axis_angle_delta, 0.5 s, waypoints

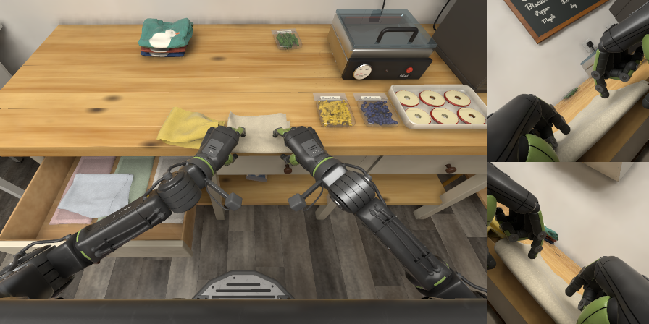R 471 -98 848, 57 29 -77, 68 36 64, 30, tips 15 16 124, 15 78 125, 7 43 74, -10 40 66, -22 39 60. L 472 12 849, 57 -30 -77, -68 35 -64, 30, tips 15 -16 124, 15 -78 125, 6 -44 74, -10 -40 66, -21 -39 59. Base. Head 0 56. Camera 104 0 1326, 55 0 -83, 0 -100 0

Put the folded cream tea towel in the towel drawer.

right position: 0.9 0.0 0.6; gripper: 3.0; thumb: 0.0 0.0 0.0; index: 0.0 0.0 0.0; middle: 0.0 0.0 0.0; little: 0.0 0.0 0.0
left position: 0.8 0.0 0.6; gripper: 3.0; thumb: 0.0 0.0 0.0; index: 0.0 0.0 0.0; middle: 0.0 0.0 0.0; little: -0.1 0.0 0.0
base: 0.0 0.0 0.0
head: 0.1 0.0
